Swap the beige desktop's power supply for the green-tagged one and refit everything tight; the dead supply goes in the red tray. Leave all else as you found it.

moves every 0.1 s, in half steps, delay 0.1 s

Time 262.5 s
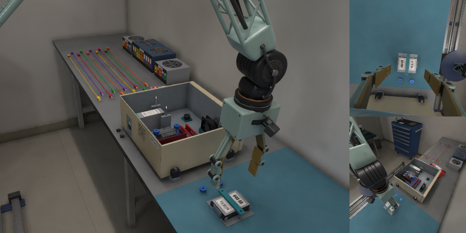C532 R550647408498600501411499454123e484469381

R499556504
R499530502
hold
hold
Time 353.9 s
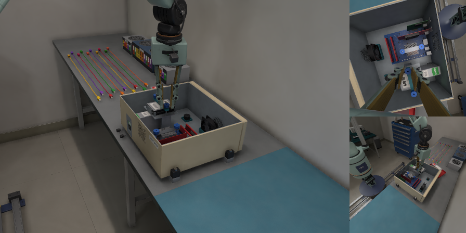C532 R498637501500600500402500480028e447471433

R500500500500420500500
R500502500500420500500
R500500500500420500500
R500498500500420500500
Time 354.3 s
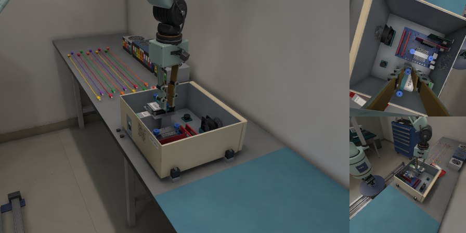C532 R498637501500600500430500428028e447471432

R500500500500420500500
R500500500500420500500
R500500500500420500500
R500500500500420500500
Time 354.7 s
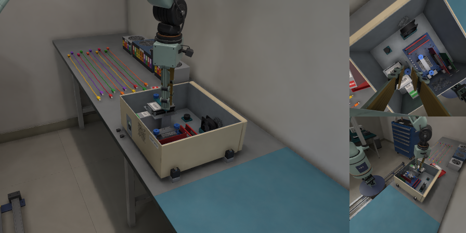C532 R498637501500600500484500401028e447471432

R500500500500420500500
R500500500500420500500
R500500500500420500500
R500500500500424500489
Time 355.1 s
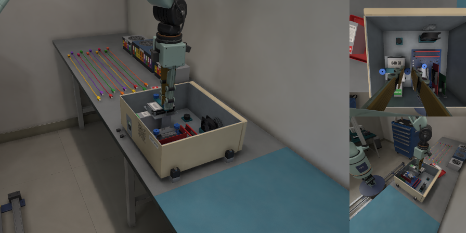C532 R498637501500600500543500410028e447471432

R500500500500476500500
R500500500500538500500
R501500498500574500500
R500500500500582500500
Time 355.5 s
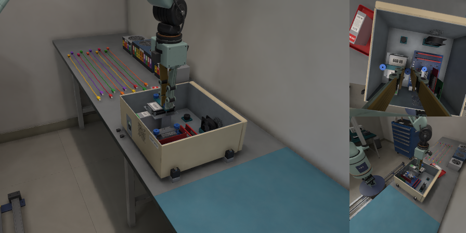C532 R498637501500600500546500411022e447471432

R500500500500582500491
R500500500500582500500
R500500500500580500500
R500500500500580500500
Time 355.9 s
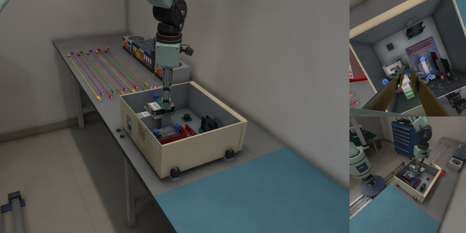C532 R498637501500600500486500401022e447471432

R500500500500580500500
R502500501500580500500
R502500501500580500500
R502500501500580500500
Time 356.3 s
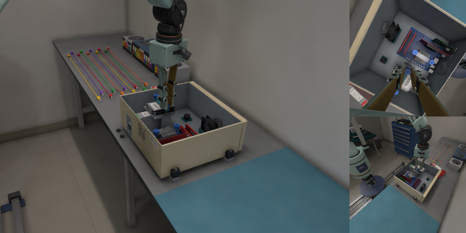C532 R498637501500600500432500427022e447471432

R502500501500580500500
R502500501500580500500
R501500503500580500500
R501500503500580500500
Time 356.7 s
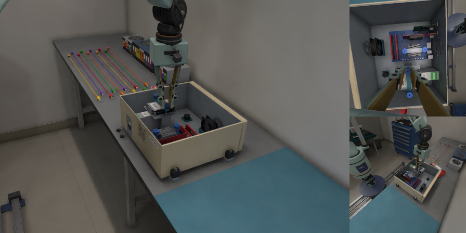C532 R498637501500600500402500478022e447471432

R502500501500580500500
R502500501500580500500
R504500501501580498500
R504500501501580498500
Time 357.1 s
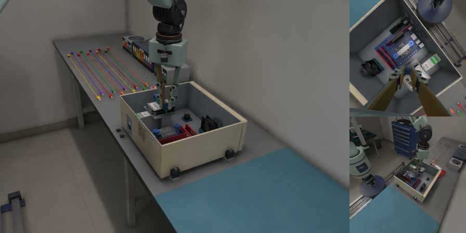C532 R498637501500600499407500538022e447471433

R504500501501580498500
R504500501501580498500
R504500501501580498500
R504500501501580498500
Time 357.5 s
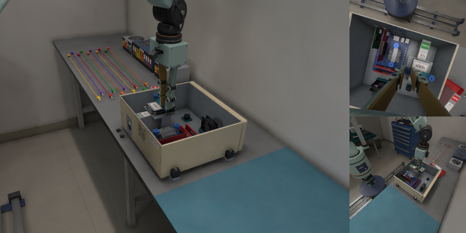C532 R498637501500600500445500584022e447471433

R504500501501580498500
R504500501501580498500
R504500499501580498500
R504500499501580498500
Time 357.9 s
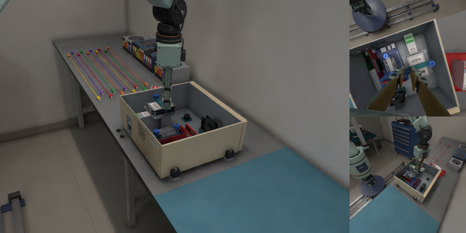C532 R498637501500600500503500600022e447471433

R504500499501580498500
R504500499501580498500
R504500499501580498500
R504500499500580500500
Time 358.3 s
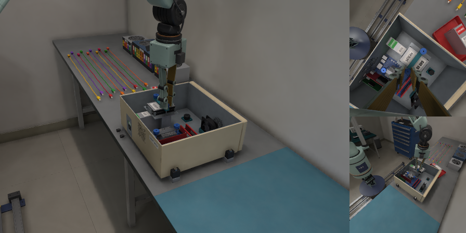C532 R498637501500600500559500581022e447471433

R503500499501580498500
R503500499501580498500
R503500499500580500500
R503500497500582500500
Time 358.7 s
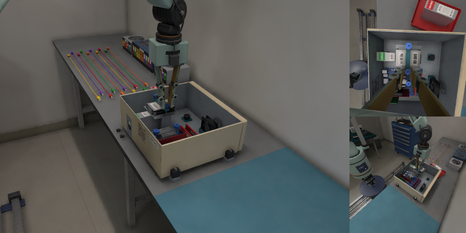C532 R498637501500600500594500533022e447471433

R503500499500580500500
R503500499498580499500
R503500499498580499500
R503500499500560500500
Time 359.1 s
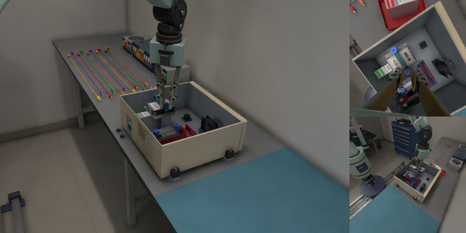C532 R498637501500600500596500473022e447471433

hold
R501500498501504498500
hold
hold
